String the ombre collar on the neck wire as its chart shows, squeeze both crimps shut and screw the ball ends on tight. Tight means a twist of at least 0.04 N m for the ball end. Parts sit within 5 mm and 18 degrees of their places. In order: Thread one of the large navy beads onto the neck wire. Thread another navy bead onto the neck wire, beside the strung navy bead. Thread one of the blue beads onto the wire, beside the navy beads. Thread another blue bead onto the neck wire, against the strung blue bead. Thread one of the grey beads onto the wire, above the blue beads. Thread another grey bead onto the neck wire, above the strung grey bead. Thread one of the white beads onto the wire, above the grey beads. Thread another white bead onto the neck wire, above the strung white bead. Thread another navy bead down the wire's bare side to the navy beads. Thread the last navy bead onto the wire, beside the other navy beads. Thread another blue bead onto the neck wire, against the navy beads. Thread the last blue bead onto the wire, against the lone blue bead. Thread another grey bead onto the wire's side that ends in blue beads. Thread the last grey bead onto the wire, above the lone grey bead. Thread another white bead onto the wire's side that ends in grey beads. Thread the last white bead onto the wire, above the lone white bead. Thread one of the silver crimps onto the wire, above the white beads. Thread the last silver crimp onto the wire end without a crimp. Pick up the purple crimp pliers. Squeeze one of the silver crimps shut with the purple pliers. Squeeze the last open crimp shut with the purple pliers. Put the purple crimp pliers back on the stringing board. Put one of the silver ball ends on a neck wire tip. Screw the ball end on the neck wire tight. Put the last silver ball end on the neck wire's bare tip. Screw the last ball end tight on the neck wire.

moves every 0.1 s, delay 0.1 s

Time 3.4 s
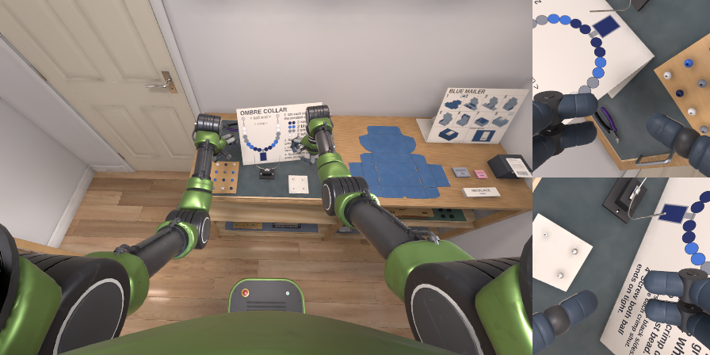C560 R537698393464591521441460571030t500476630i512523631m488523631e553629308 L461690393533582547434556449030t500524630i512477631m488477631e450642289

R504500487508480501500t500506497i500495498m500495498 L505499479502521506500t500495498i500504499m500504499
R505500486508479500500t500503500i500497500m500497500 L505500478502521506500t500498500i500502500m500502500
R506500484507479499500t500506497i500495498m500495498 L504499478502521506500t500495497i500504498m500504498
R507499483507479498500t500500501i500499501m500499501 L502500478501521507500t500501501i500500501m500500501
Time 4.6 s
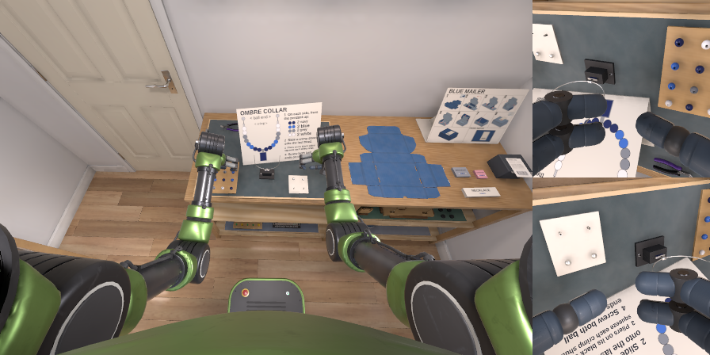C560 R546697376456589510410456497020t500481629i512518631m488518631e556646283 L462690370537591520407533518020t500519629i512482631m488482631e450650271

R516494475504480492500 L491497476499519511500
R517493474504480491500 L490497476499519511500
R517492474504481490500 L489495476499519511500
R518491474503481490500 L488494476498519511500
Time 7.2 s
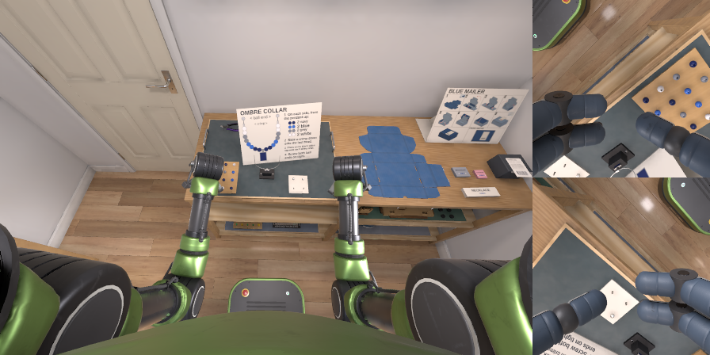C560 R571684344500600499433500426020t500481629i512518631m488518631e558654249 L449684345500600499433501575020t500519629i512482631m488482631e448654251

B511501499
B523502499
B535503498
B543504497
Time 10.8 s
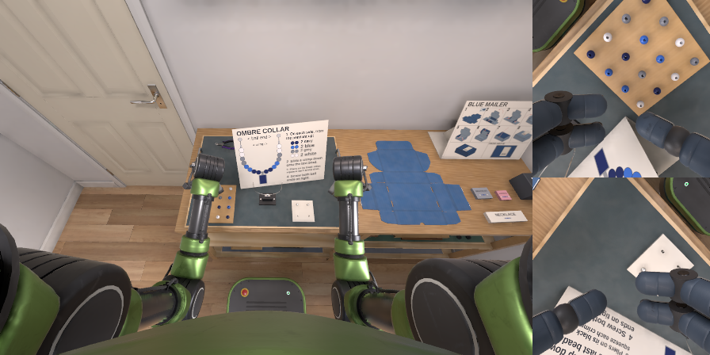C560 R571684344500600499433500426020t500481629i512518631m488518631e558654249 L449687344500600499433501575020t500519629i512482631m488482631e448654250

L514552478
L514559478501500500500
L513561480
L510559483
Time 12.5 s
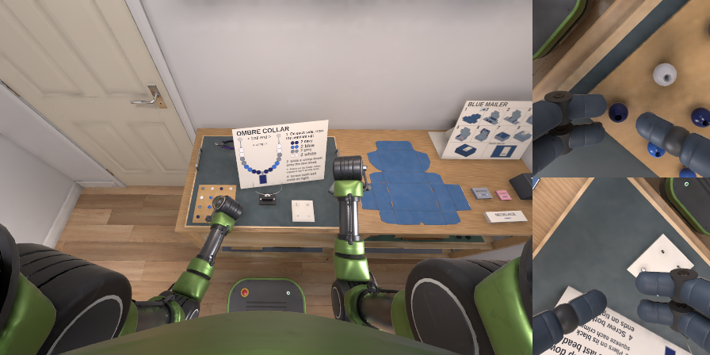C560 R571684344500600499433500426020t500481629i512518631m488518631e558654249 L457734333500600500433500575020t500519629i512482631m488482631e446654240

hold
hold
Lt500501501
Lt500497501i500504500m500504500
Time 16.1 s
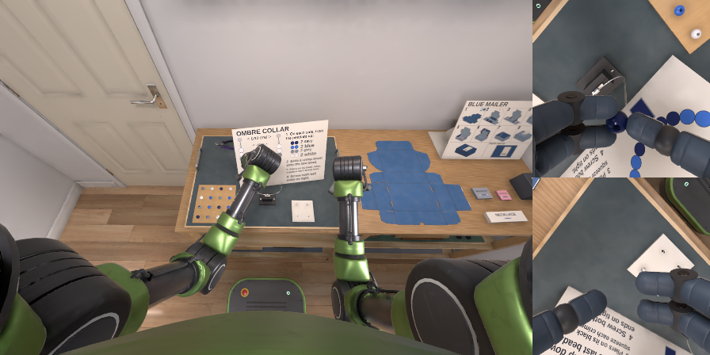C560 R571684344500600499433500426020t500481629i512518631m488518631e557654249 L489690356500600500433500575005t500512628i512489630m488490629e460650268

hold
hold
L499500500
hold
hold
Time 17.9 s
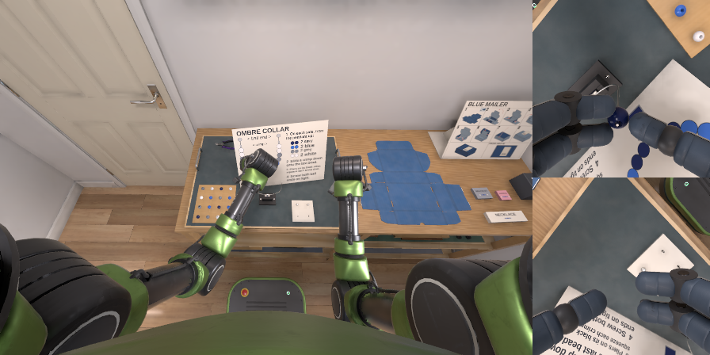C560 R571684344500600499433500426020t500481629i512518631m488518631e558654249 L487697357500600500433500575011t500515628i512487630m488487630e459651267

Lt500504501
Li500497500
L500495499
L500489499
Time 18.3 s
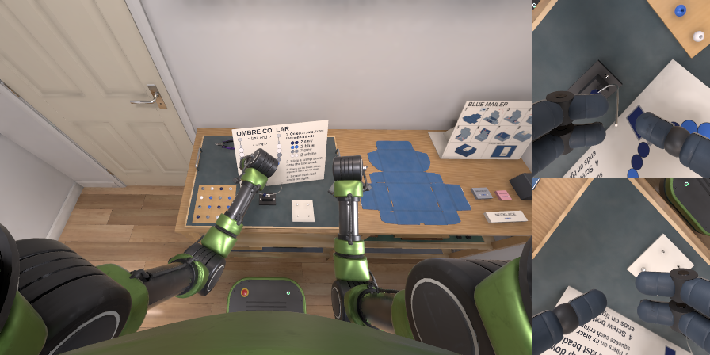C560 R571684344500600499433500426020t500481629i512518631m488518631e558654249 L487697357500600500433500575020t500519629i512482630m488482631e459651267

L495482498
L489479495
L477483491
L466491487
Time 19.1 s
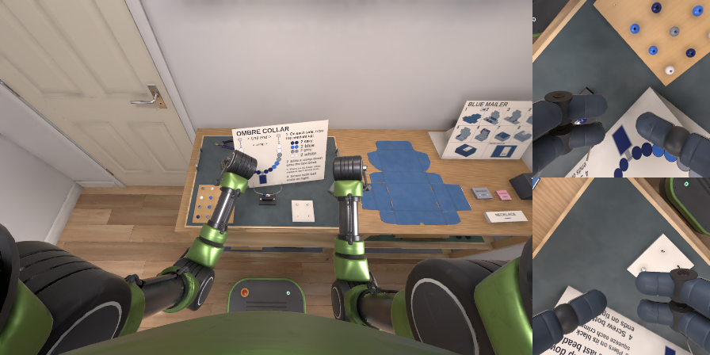C560 R571684344500600499433500426020t500481629i512518631m488518631e558654249 L469691350500600500433500575020t500519629i512482630m488482631e453653259

L446522480
L448525480
L449527480
L451530481
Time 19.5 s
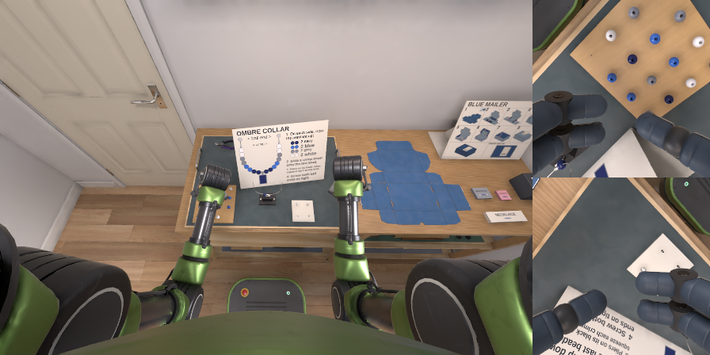C560 R571684344500600499433500426020t500481629i512518631m488518631e558654249 L449699343500600500433501575020t500519629i512482630m488482631e448654247

L453534482
L455538483
L460541484
L466542486
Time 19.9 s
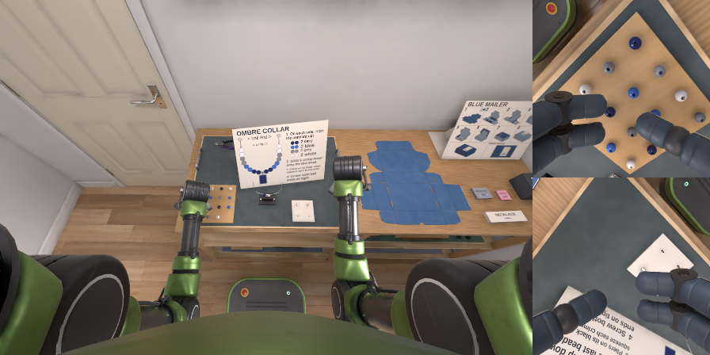C560 R571684344500600499433500426020t500481629i512518631m488518631e558654249 L432712337501600499433501575020t500519629i512482630m488482631e447654238

L475539490
L485535493
L493524496
hold
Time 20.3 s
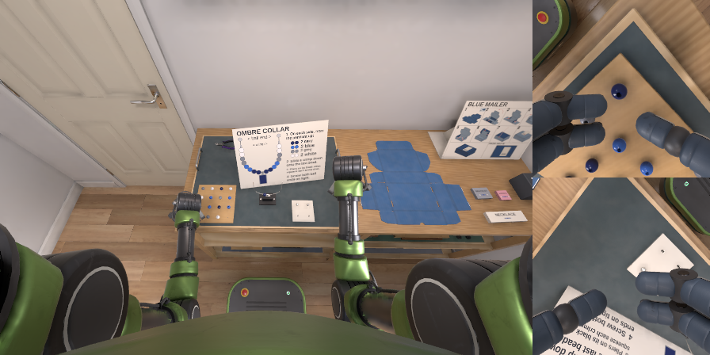C560 R571684344500600499433500426020t500481629i512518631m488518631e558654249 L424726334500600500433501575020t500519629i512482630m488482631e448654237

hold
hold
hold
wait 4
L501506499
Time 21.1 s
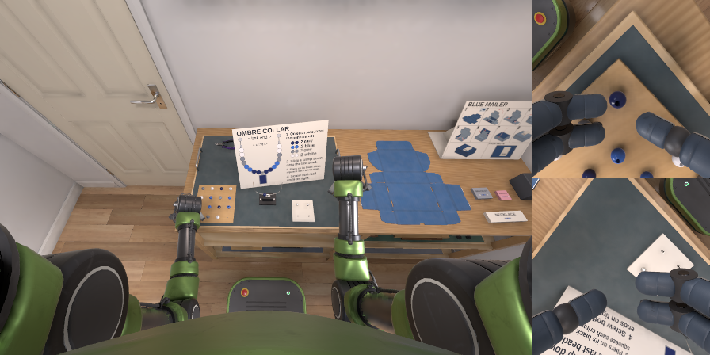C560 R571684344500600499433500426020t500481629i512518631m488518631e558654249 L423728333500600500433500575020t500519629i512482630m488482631e448654237

L501514499
L501520499
L500521499
L500516499
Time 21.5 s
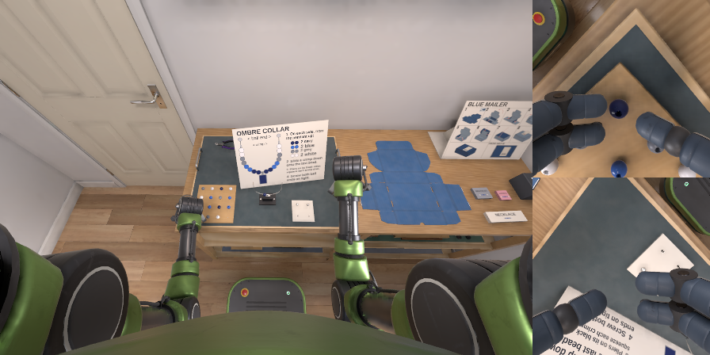C560 R571684344500600499433500426020t500481629i512518631m488518631e558654249 L424733333500600500433500575020t500519629i512482630m488482631e448654238

L500509499
L500504499
hold
Lt500501501
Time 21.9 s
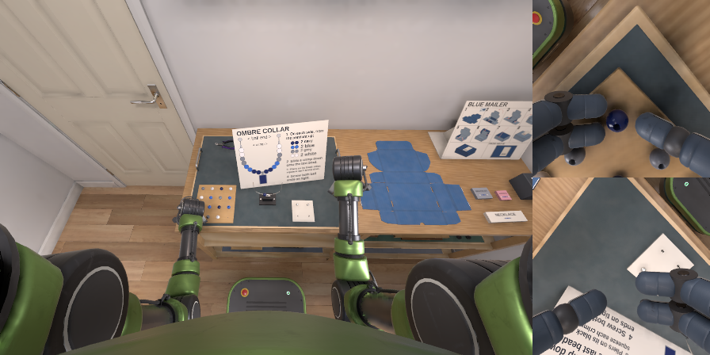C560 R571684344500600499433500426020t500481629i512518631m488518631e558654249 L424736334500600500433500575020t500519629i512482630m488482631e448654239

Lt500497501i500504500m500504500
Lt500496501i500505500m500505500
Lt500496501i500505500m500505500
Lt500496501i500505500m500505500
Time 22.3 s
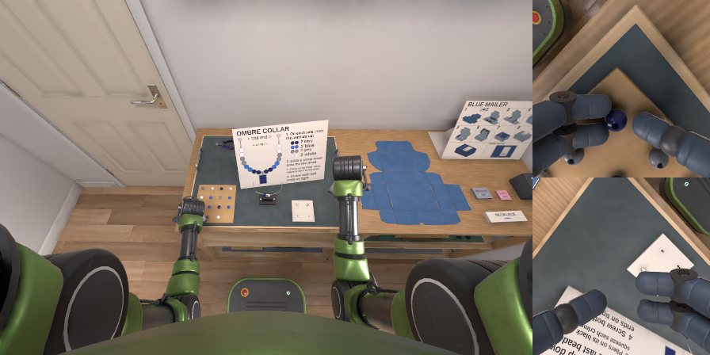C560 R571684344500600499433500426020t500481629i512518631m488518631e558654249 L423736334500600500433500575013t500516629i512485630m488485631e448654239

Lt500496501i500505500m500505500
Lt500496501i500500501m500505500
Lt500500499i500501500m500500499
Lt500498498i500502498m500501498
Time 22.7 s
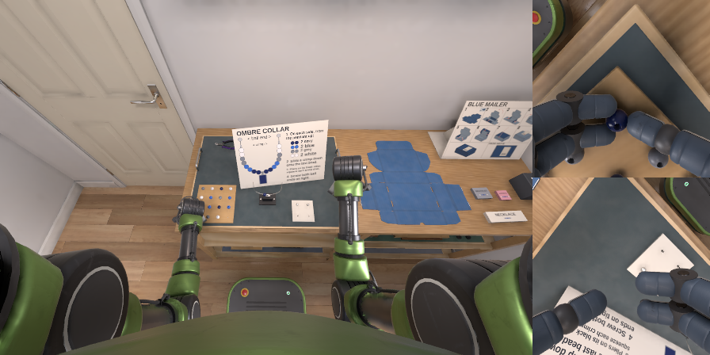C560 R571684344500600499433500426020t500481629i512518631m488518631e558654249 L423736334500600500433499575006t500512630i512488631m488490631e448654239

Lt500497497i500505497m500502498
Lt500496498
Lm500503499
hold
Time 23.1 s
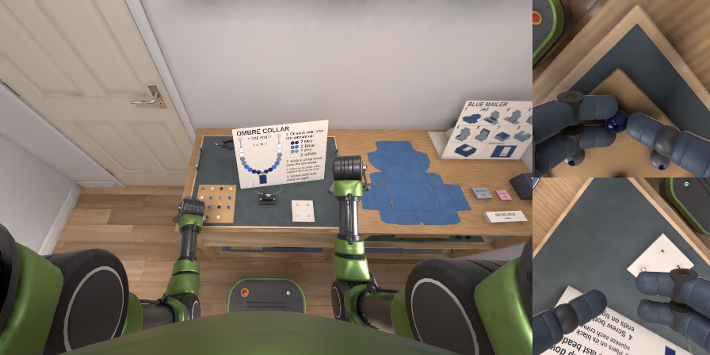C560 R571684344500600499433500426020t500481629i512518631m488518631e558654249 L424737334500600500433500575005t500512628i512489630m488490630e448654239

hold
L500497499
L500492499
L500484500
L501477500
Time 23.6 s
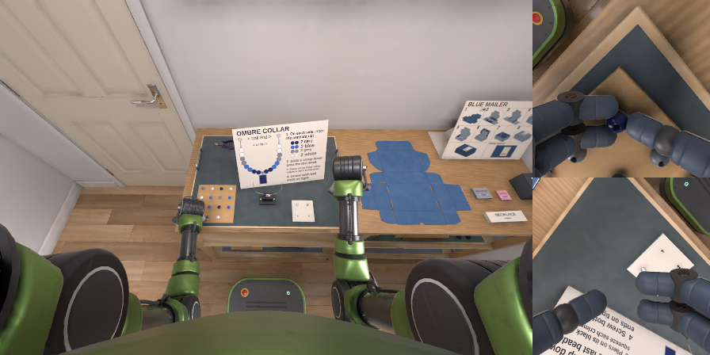C560 R571684344500600499433500426020t500481629i512518631m488518631e558654249 L424735333500600500433500575005t500512628i512489630m488490630e448654239

L506467501
L513459503
L523453507
L533453511
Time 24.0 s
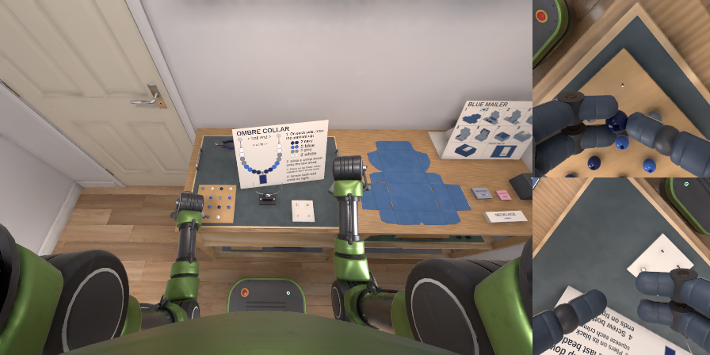C560 R571684344500600499433500426020t500481629i512518631m488518631e558654249 L427723334500600500433500575005t500512628i512489630m488490630e448654236

L541455514
L547459515
L550463516
L552466517
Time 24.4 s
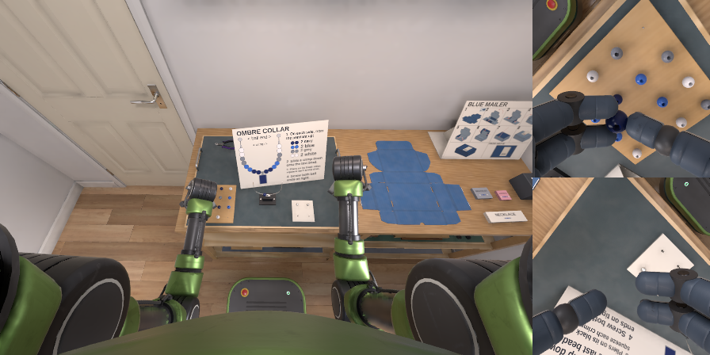C560 R571684344500600499433500426020t500481629i512518631m488518631e558654249 L441707340500600500433499575005t500512628i512489630m488490630e447654239

L554469518
L555472518
L556476518
L557480519
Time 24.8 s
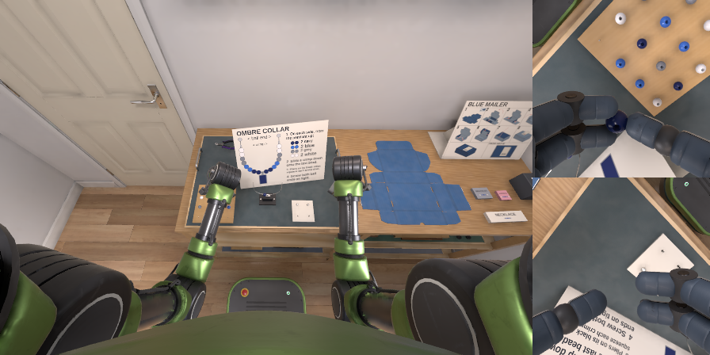C560 R571684344500600499433500426020t500481629i512518631m488518631e558654249 L461696347499600500433499575005t500512628i512489630m488490630e449654250

L557484519
L554488518
L546493515
L536496511
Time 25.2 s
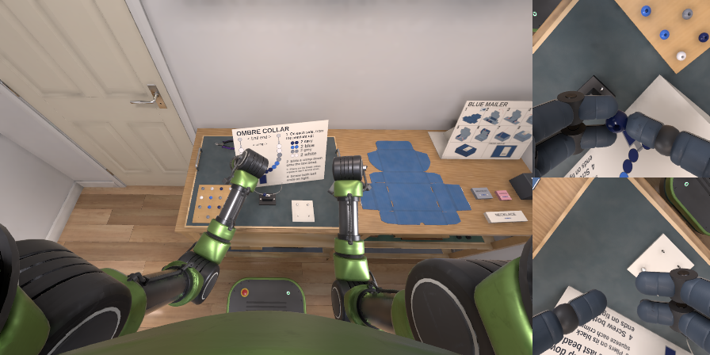C560 R571684344500600499433500426020t500481629i512518631m488518631e557654249 L481691354499600500433500575005t500512628i512489630m488490630e455652263

L522498506
hold
hold
hold
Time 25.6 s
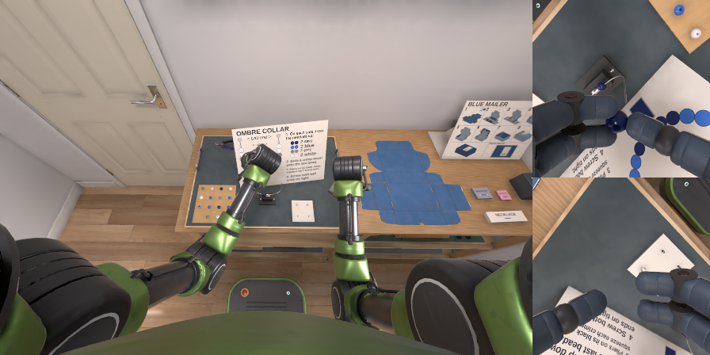C560 R571684344500600499433500426020t500481629i512518631m488518631e557654249 L489690356500600500433500575005t500512628i512489630m488490630e460650268

L499500499
hold
L498502500501500500500
L495506502
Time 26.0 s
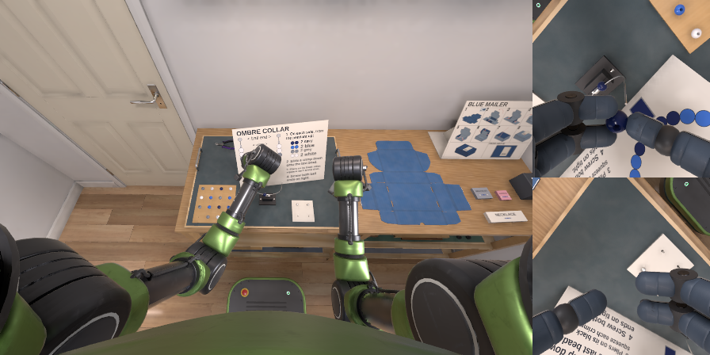C560 R571684344500600499433500426020t500481629i512518631m488518631e558654249 L489690356500600500433500575005t500512628i512489630m488490630e460650268

L493509502
L495510501
L497510499t500497499i500505497
L499509499
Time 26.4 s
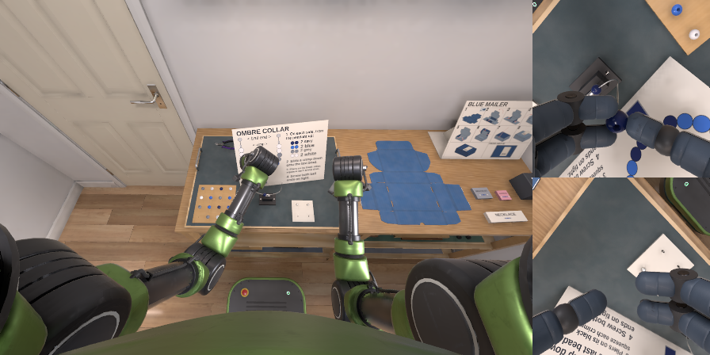C560 R571684344500600499433500426020t500481629i512518631m488518631e558654249 L487694357500600500433500575005t500512628i512489630m488490630e459651268

L500507499t500498500i500502499m500501500
L500505499t500500499i500500501m500500501
Lt500501500i500498501m500498500
L499501499t500503499i500497500m500497499
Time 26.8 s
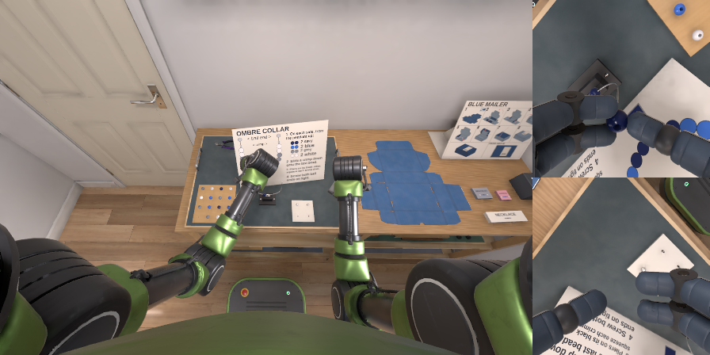C560 R571684344500600499433500426020t500481629i512518631m488518631e557654249 L487696357500600501433499575006t500512628i512489631m488490631e459651267

Lt500504500i500495500m500495500
Lt500505501i500494500m500494501
Lt500504501
Lt500503501m500497500
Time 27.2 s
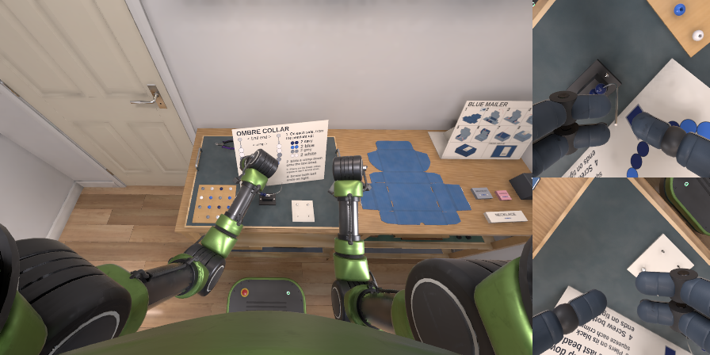C560 R571684344500600499433500426020t500481629i512518631m488518631e558654249 L487697357500600501433499575016t500517629i512484631m488484630e459651267

L500496499m500498500
L500490499
L498483499
L495479498
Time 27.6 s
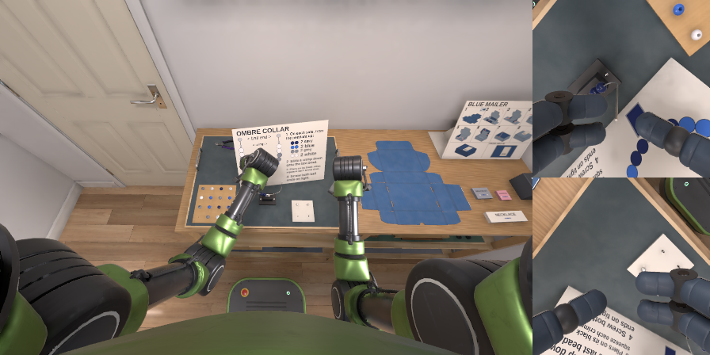C560 R571684344500600499433500426020t500481629i512518631m488518631e558654249 L487695357500600501433499575020t500519629i512482631m488482631e459651267

L487483494
L475493489
L465508485
L460521484
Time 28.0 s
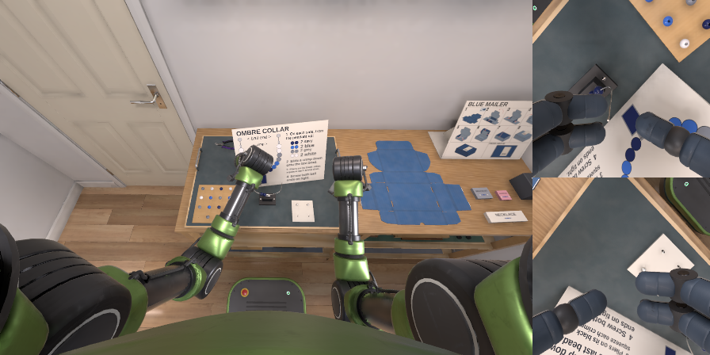C560 R571684344500600499433499426020t500481629i512518631m488518631e557654249 L481690355500600501433499575020t500519629i512482631m488482631e457651265

L460532484
L463538485
L467543486
L471546487
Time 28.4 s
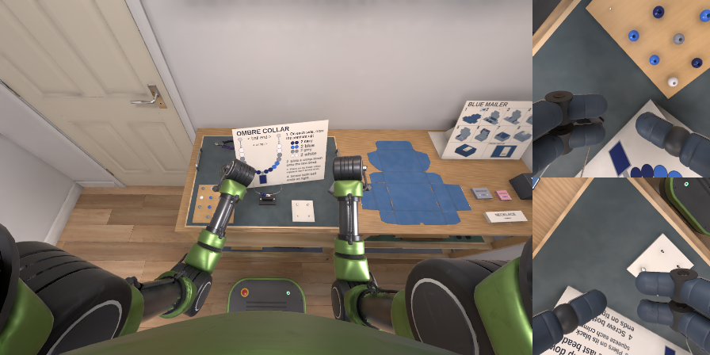C560 R571684344500600499433500426020t500481629i512518631m488518631e558654249 L468702350500600500433500575020t500519629i512482631m488482631e451654256

L475547489
L480547491
L486543493
L492537495
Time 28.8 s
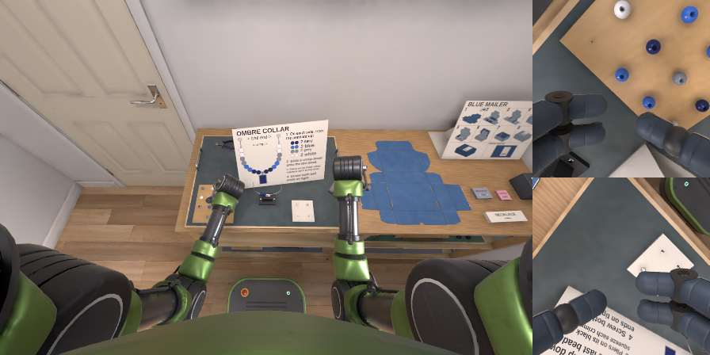C560 R571684344500600499433500426020t500481629i512518631m488518631e558654249 L459719346500600500433500575020t500519629i512482631m488482631e449654250

L496525497
L498513499
hold
L500500499
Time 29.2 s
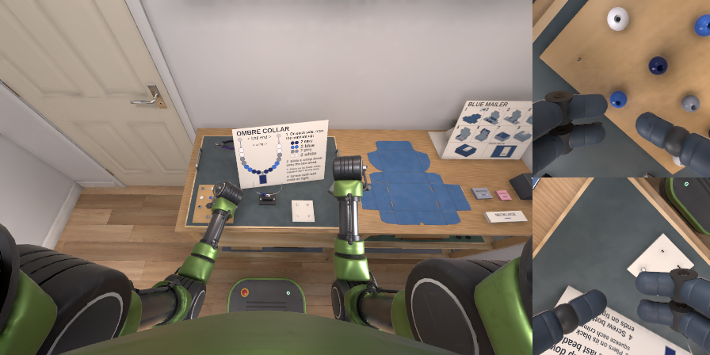C560 R571684344500600499433500426020t500481629i512518631m488518631e558654249 L457728345500600500433500575020t500519629i512482631m488482631e448654250

hold
hold
L500506499
L500513499
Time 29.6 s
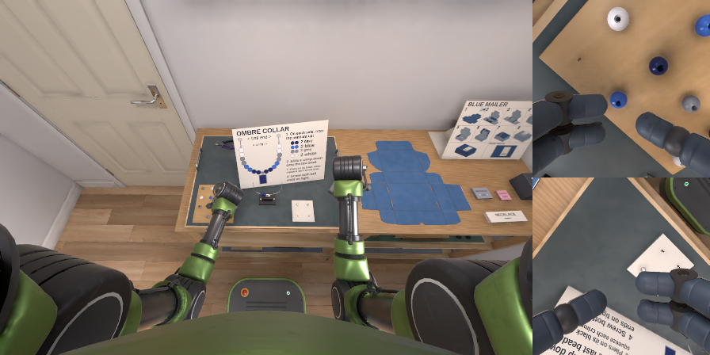C560 R571684344500600499433500426020t500481629i512518631m488518631e558654249 L457728345500600501433499575020t500519629i512482631m488482631e448654250

L500520499
L500521499
L500516499
L500509499
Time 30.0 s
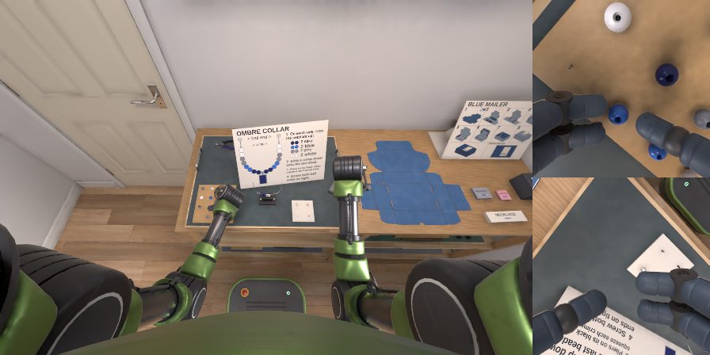C560 R571684344500600499433500426020t500481629i512518631m488518631e558654249 L457735345500600500433500575020t500519629i512482631m488482631e449654251

L500504499
hold
Lt500501501
Lt500497501i500504500m500504500
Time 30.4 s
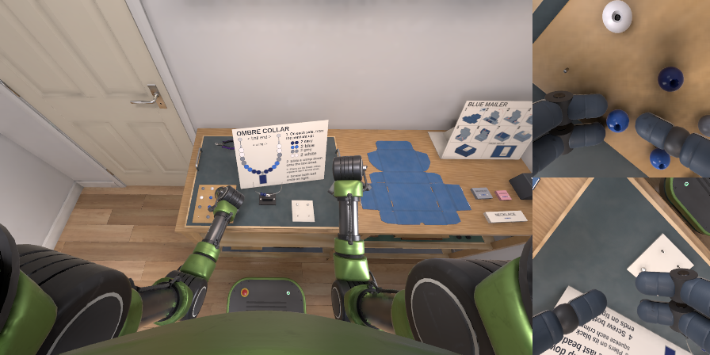C560 R571684344500600499433500426020t500481629i512518631m488518631e558654249 L457736346500600501433499574020t500519629i512482631m488482631e449654252

Lt500496501i500505500m500505500
Lt500496501i500505500m500505500
L500502498t500496501i500505500m500505500
Lt500496501i500505500m500505500
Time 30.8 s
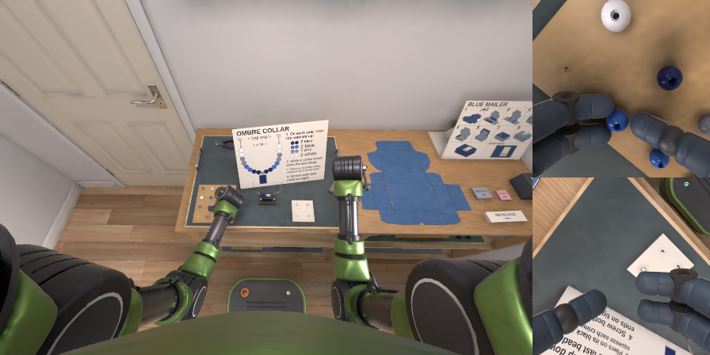C560 R571684344500600499433500426020t500481629i512518631m488518631e558654249 L457736346500600501433499575011t500515629i512487631m488487631e449654252

Lt500496501i500505500m500505500
Lt500501500i500501499m500501499
Lt500499498i500502498m500501498
Lt500496497i500503497m500502497
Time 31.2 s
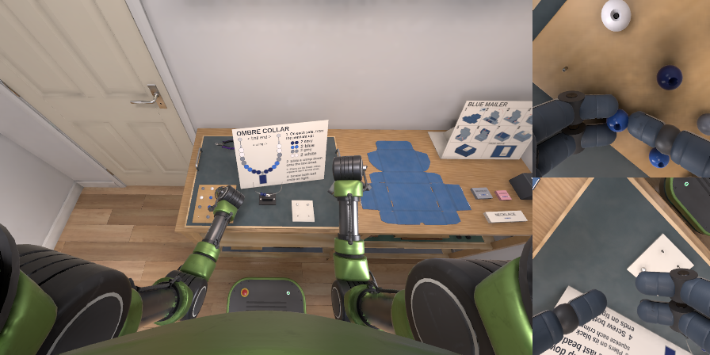C560 R571684344500600499433500426020t500481629i512518631m488518631e558654249 L457736346500600501433499575007t500513629i512489631m488490631e449654252

hold
hold
Li500503499m500502500
hold
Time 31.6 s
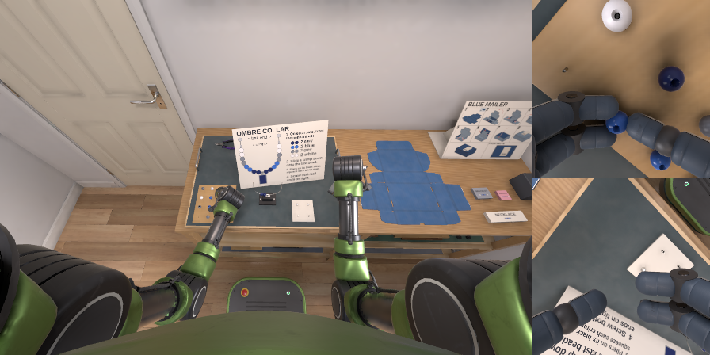C560 R571684344500600499433500426020t500481629i512518631m488518631e558654249 L457737345500600501433499575005t500512627i512489630m488490629e449654252

hold
L500497498
L500492499
L500484499
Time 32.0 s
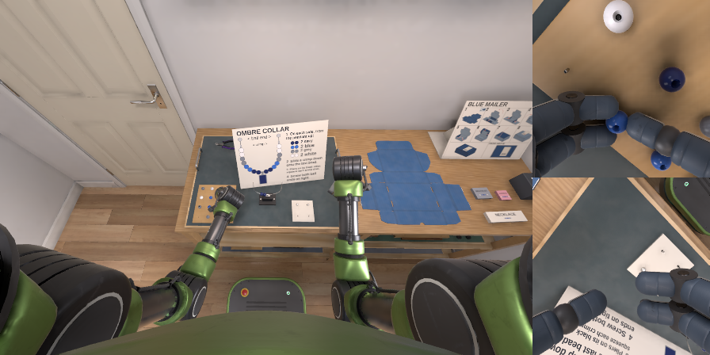C560 R571684344500600499433500426020t500481629i512518631m488518631e558654249 L457736345500600501433499574005t500512628i512489630m488490630e449654252

L500477499
L502468499
L505460501
L512452504
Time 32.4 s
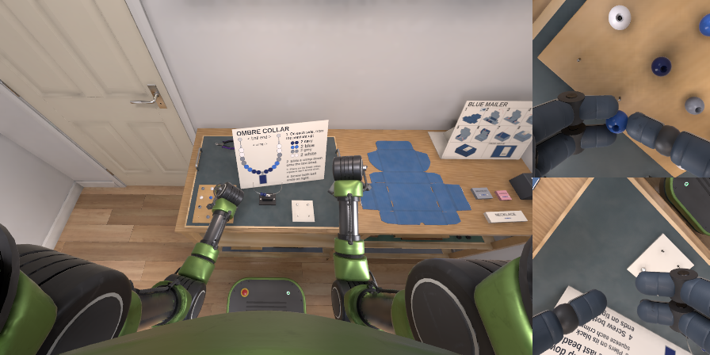C560 R571684344500600499433500426020t500481629i512518631m488518631e558654249 L458727345500600501433499575005t500512628i512489630m488490630e449654250

L518449506
L524449508
L529450509
L533453511
